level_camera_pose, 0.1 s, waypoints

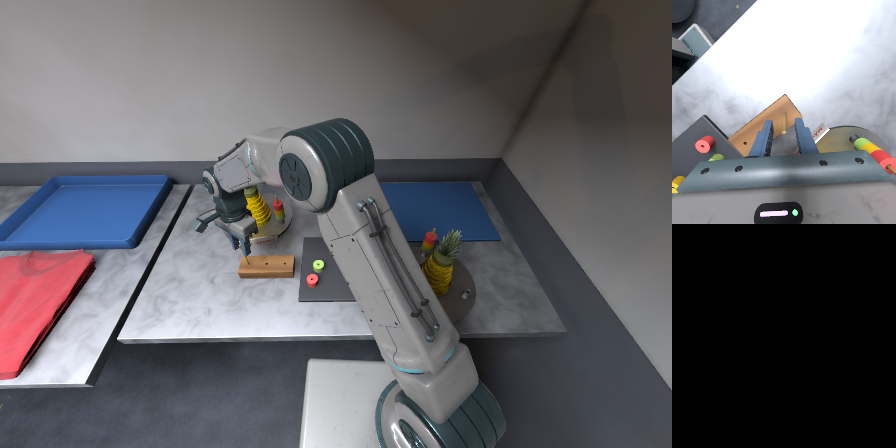R -262 600 445, -7 99 -11, -85 0 53, 30. Base. Camera 715, 0 75 67, 100 0 0
R434650361493599489415500553030 B500500500

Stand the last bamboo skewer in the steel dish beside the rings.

R435650361493599488415500552000
